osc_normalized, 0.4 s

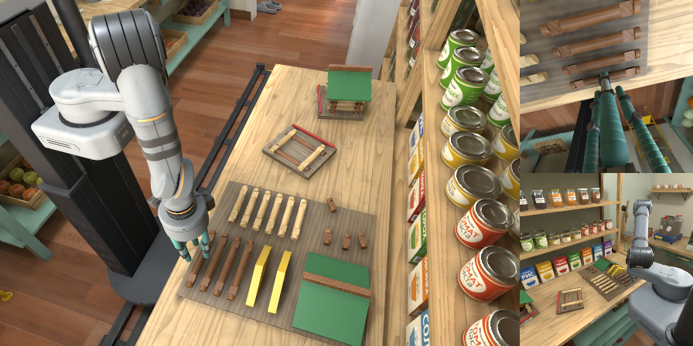R 394 -181 54, 0 0 -100, 51 -86 0, 38. Base. Camera 668 -496 814, -20 61 -76, 95 30 -1

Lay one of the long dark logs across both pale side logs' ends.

[0.005, 0.001, -0.088, 0.000, 0.000, 0.000, 0.41, 0.000, 0.000, 0.000]
